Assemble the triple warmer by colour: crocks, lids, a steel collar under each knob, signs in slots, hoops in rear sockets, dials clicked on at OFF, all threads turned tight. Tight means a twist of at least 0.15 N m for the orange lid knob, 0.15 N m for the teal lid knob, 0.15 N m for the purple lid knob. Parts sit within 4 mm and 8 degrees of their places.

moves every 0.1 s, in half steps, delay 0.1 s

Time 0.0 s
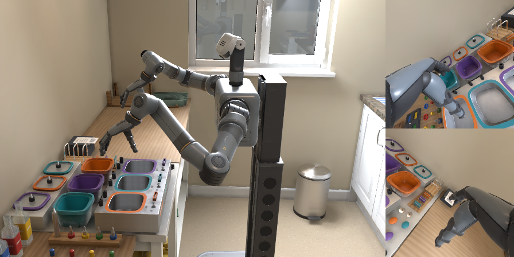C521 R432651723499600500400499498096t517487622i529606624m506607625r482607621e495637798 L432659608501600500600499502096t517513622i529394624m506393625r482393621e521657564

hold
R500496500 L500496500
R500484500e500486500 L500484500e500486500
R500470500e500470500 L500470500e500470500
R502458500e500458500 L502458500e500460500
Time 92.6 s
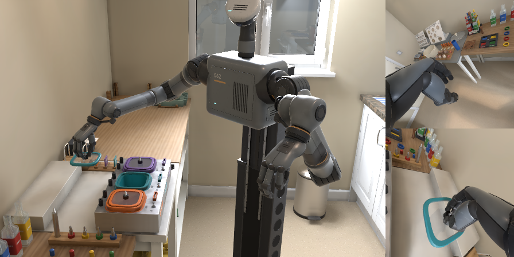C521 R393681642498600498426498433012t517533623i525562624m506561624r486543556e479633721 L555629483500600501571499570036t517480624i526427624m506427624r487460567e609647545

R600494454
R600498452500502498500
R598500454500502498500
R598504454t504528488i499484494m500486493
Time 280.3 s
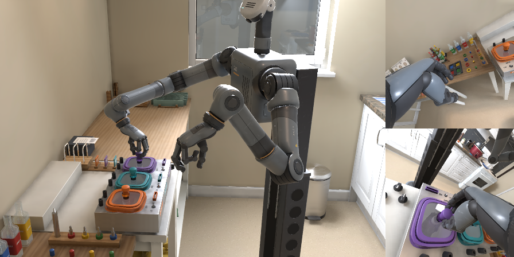C521 R442685657499600499585501447026t516526624i526569625m506567625r487540566e487621727 L501630516501600501596499527036t517480624i526427624m506427624r487460567e578647546

R505500507500610500500t501504499r500500497
R503498505500610500500t501505499i500496499
R502500500500610500500t502505499i500496499r500500497
R503500496500606500500r500500497
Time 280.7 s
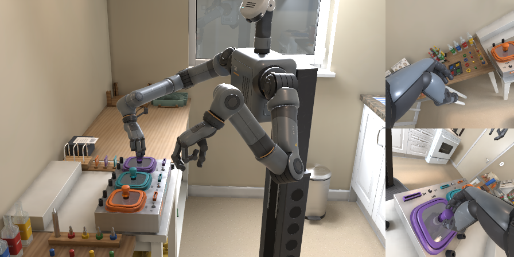C521 R443684659499600500522500402024t516527623i525568625m506567624r487540564e499622744 L501629517501600501596499527036t517480624i526427624m506427624r487460567e578647546

R505500497498600502500m500498499e562524544
R504500499498598502500r500501498
R504498499498600502500e564568502
R503500494498602502500
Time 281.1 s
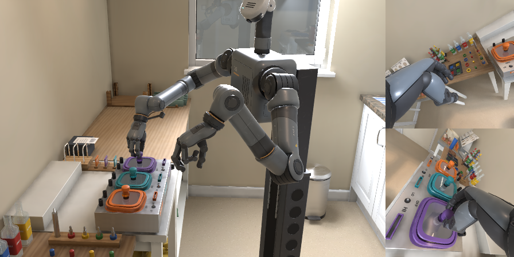C521 R443684658500600499442499419024t516527623i525568624m506567624r487541561e511630750 L501629517501600501596499527036t517480624i526427624m506427624r487460567e578647545

R503500494498606502500
R503500494500610502500
R501500494500612502500
R501500494500612500500t501503500i500498500m500499500
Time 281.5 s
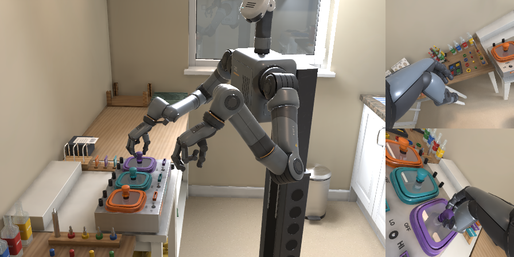C521 R443684658499600498403499475024t516527623i525568624m506567624r487541560e520648737 L501629517501600501596499527036t517480624i526427624m506427624r487460567e578647545

R501500494500610500500t500501500i500499500m500499500e494552390
R501498494502570502500t500499500i500501500m500501500
R501498496502484502500t500498500i500502500m500502500
R500500500500418500500t501498500i500503500m500502500
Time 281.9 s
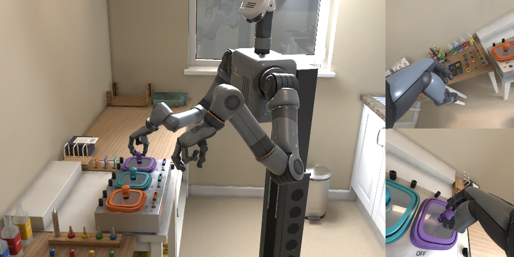C521 R443684657498600498405499533026t516526624i526569625m506568624r487541560e520654725 L501629516501600501596499527036t517480624i526427624m506427624r487460567e578647545

R503500507500392500500t500497500i500503500m500502500e499444603
R503498507500390500500m500502500
R500498502500390500500t500497500m500502500r500500502
R498498500498392500500m500502500r500499504
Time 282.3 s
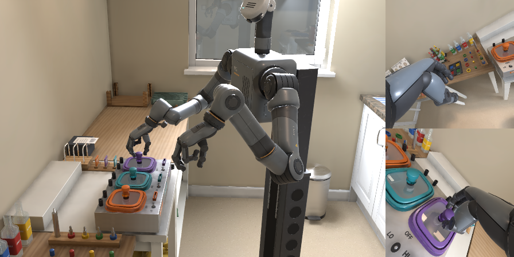C521 R444684658499600499415499447032t516522624i526572625m506571624r487541561e517640745 L502629517501600501596499527036t517480624i526427624m506427624r487460567e578647545

R496498499498398500500
R498498502498400500500t501499500r500499503
R497498504500402498500r500500502
R497498504500404498500r500500502
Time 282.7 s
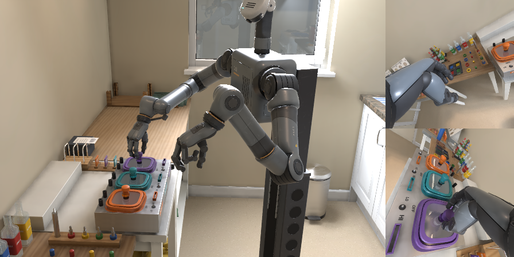C521 R443685658499600500474499403034t517521624i526572625m506572624r487540565e505623750 L501629517501600501596499527036t517480624i526427624m506427624r487460567e578647545

R498498500498398498500
R499498496498392498500
R499496496498392498500
R499496496500390498500t500503500i500498500m500499500
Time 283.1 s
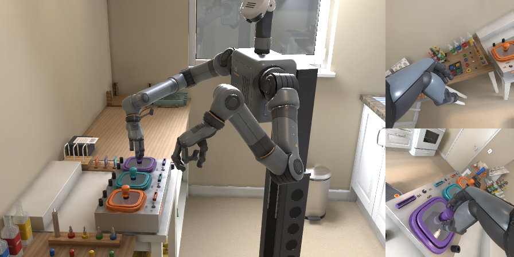C521 R443685658498600499548500413035t517521624i526572625m506572624r487540566e493622737 L501629517501600501596499527036t517480624i526427624m506427624r487460567e578647545

R500498498500388498500t500505500i500495500m500496500
R501498496500392498500t500505500
R500498498502430498500t500505500i500495500m500496500
R500498498502472500500t500504500i500501500m500496500
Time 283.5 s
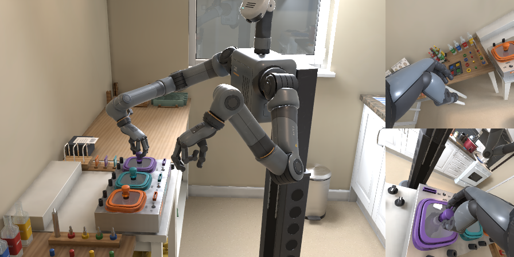C521 R443685658499600498592500462027t517525624i526569625m506569624r487540566e484621720 L501629516501600501596499527036t517480624i526427624m506427624r487460567e578647545

Rt500499500i500499500m500498501
Rt500503499i500497499m500499500r500500499
Rm500500499r500500497
Rt500505499i500496499m500499499
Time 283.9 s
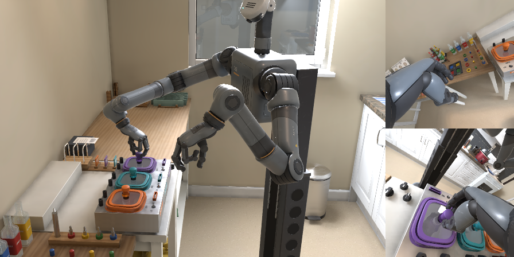C521 R443685658499600499594501467025t517526624i525568625m506567624r487540565e483621720 L501629517501600501596499527036t517480624i526427624m506427624r487460567e578647545

Rr500500497
R500500500500520500500r500501498
R502500502500562500500r500501498
R501500504500596500500e540506583
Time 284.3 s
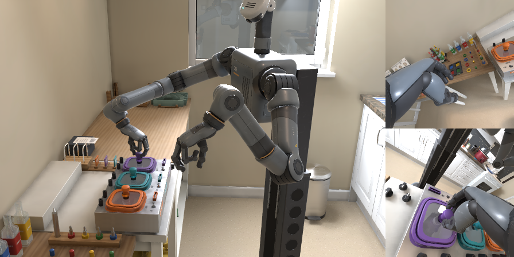C521 R443685658499600499590501456024t516526623i525568625m506567624r487541562e486622724 L501629516501600501596499527036t517480624i526427624m506427624r487460567e578647545

R501500504500610500500
R502500502498610500500t502505499
R504500501498610500500m500498499r500500499
R502500500500608500500
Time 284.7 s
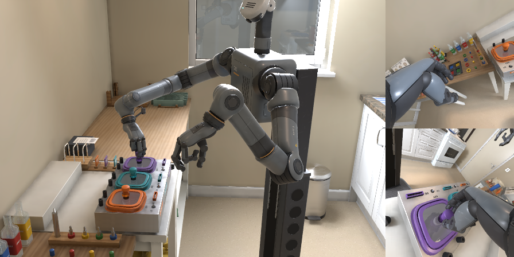C521 R443684658499600500521500402024t516527623i525568625m506567624r487541561e497622743 L501629517501600501596499527036t517480624i526427624m506427624r487460567e578647545

R504502499500602500500t502505499e561514552
R504502499498596502500i500496500m500498500r500500499e564538532
R502500498498596502500
R503500496500598502500e560574489
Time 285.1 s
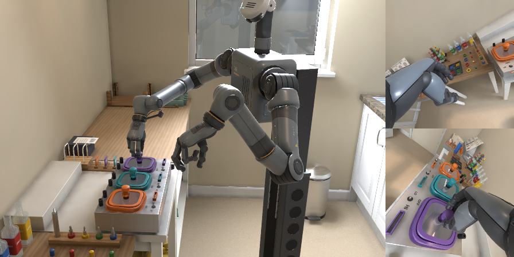C521 R443684658500600499457499410024t516527623i525568625m506567624r487541560e510628750 L501629517501600501596499527036t517480624i526427624m506427624r487460567e578647545

R503502494500604502500
R503502494500610502500
R501502496500612500500
R501502496502610500500t502504499i500497499
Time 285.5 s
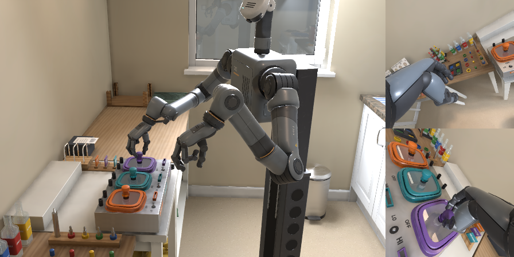C521 R443684658499600497406498466024t516526623i525567625m506567624r487541560e520647739 L501629517501600501596499527036t517480624i526427624m506427624r487460567e578647545

R501502496502610500500t501502500i500499500m500499500
R501502496502602500500t500499500i500501500m500501500e491542396
R501500496502530500500t500499500i500502500m500502500
R500500498502442500500t500498500i500502500m500502500
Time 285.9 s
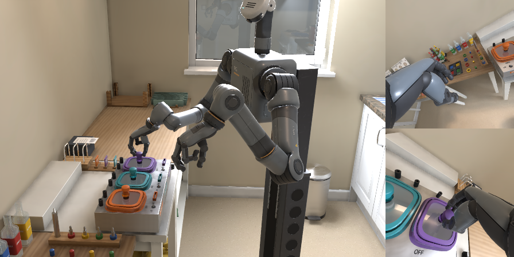C521 R443684657498600497405499532026t516525623i525568625m506568625r487541560e520655723 L501629516501600501596499527036t517480624i526427624m506427624r487460567e578647545

R504500503502400500500t500497500i500503500m500502500e501454597
R503498507500392500500t500496500i500504500m500504500
R501498504500388500500t500497500
R500500502500390500500i500503500m500502500r500500502
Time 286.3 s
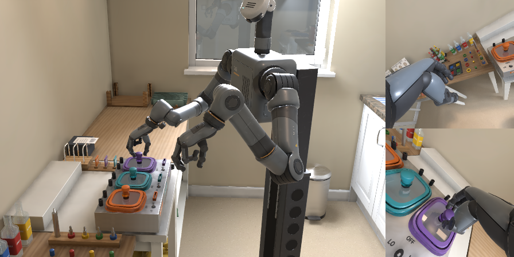C521 R444684658499600499406499466033t516522623i526572625m506571625r487541560e519643743 L502629517501600501596499527036t517480624i526427624m506427624r487460567e578647545

R498498500500394500500r500499503
R496498501498396500500i500500499r500499505
R495498503498400500500
R495498503498404500500i500499500r500500503
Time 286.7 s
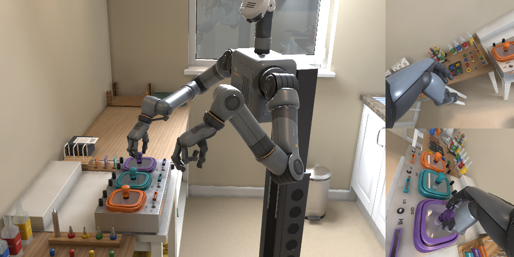C521 R444685658499600500458499409035t516521623i526573625m506572625r487540564e507625750 L501629516501600501596499527036t517480624i526427624m506427624r487460567e578647545

R498498502500402498500r500500502
R498498498500394498500
R499498494498390498500
R499498496498390498500
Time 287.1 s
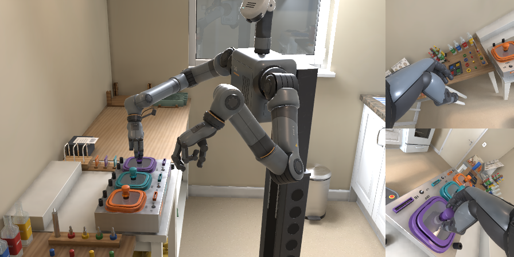C521 R443685658498600499540500408035t516521623i526573625m506572625r487540566e494622739 L501629517501600501596499527036t517480624i526427624m506427624r487460567e578647545

R498498498500390498500t501505500i499494500m500495500
R500498498502388500500
R501496496500428500500i499494500m500495500
R500498498502516498500t500504500i500500499m500495500
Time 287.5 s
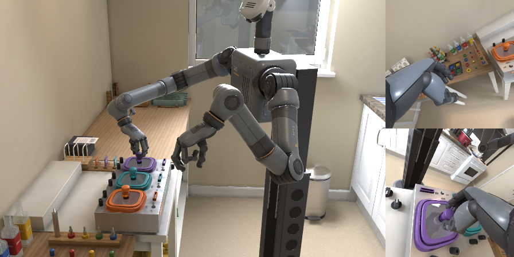C521 R442685658498600499590501456027t517525624i525568625m506568625r487540566e485621723 L501629516501600501596499527036t517480624i526427624m506427624r487460567e578647545

R504500503502582498500t500502499i500497499m500499499e533506566
R503500507500606500500t500504499i500496499m500499499r500500498
R503498505498610500500r500500497
R504498501498612500500t501504499i500495499m500498499
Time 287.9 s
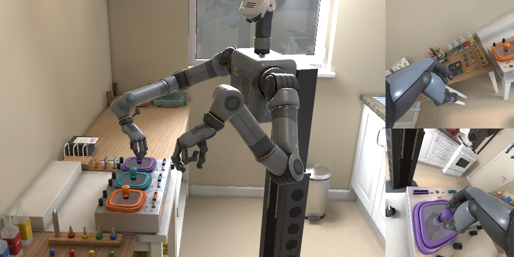C521 R443685658499600500550500413025t516526623i525568625m506567624r487540565e494623738 L501629517501600501596499527036t517480624i526427624m506427624r487460567e578647545

R502500500500610500500r500500497
R502502498500604500500r500500497e563516552
R502500498500600502500e564542530
R502498498498600502500m500498500r500501498
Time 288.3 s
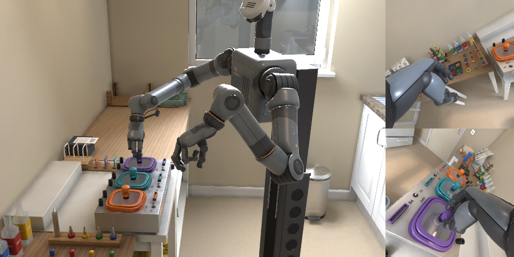C521 R443685658500600500473500404024t516526623i525567625m506567624r487540562e507626750 L501629516501600501596499527036t517480624i526427624m506427624r487460567e578647545

R502500498498600502500
R503500496500606502500e559590460
R503500494500608502500
R501500494500612502500
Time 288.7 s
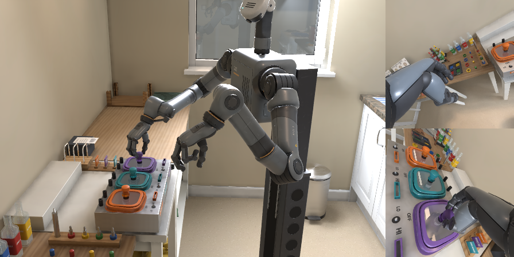C521 R443684658500600498414499449024t516526623i525567625m506566624r487541560e519643743 L501629517501600501596499527036t517480624i526427624m506427624r487460567e578647545

R501500496502610500500i500497500
R501500496502610500500t501501500i500499500m500499500
R499500496502604500500t500499500i500501500m500501500e490540393
R501498496502566500500t500499500i500502500m500502500
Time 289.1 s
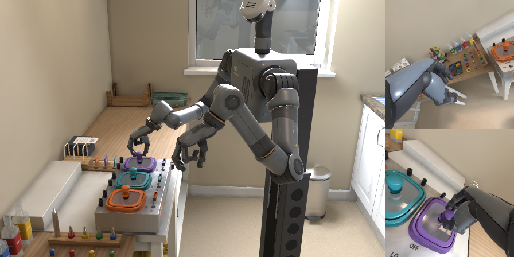C521 R443684658499600497404500528025t516525623i525567625m506566624r487541560e520656721 L501629517501600501596499527036t517480624i526427624m506427624r487460567e578647545

R503500496502524500500t500498500i500503500m500503500
R502500500t500497500i500503500m500503500
Rt500498500i500503500
Rm500502500
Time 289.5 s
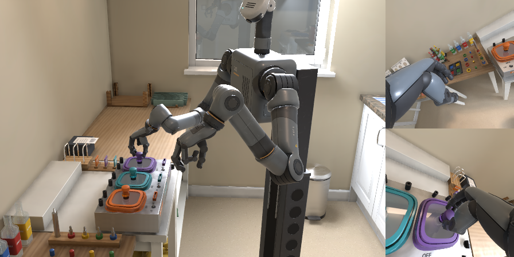C521 R443684657498600498411499546031t516523623i526570625m506570625r487541560e520657718 L501629517501600501596499527036t517480624i526427624m506427624r487460567e578647545

Ri500502500m500502500r500499503
R500500498500476500500t501499501r500499505
R500498500500432500500r500499505
R501498504500400500500r500500504e505458602
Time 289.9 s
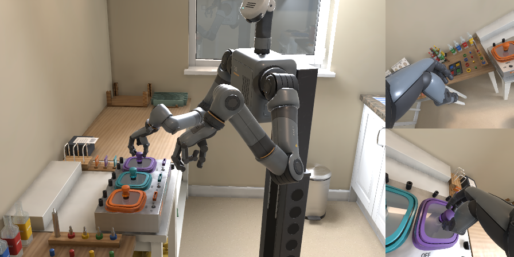C521 R443685657499600498406499533034t516522623i526572625m506572625r487540564e521655725 L501629516501600501596499527036t517480624i526427624m506427624r487460567e578647545

R501498506500392500500
R501498504498392500500
R500498502498390500500e471418585
R498498500498392500500
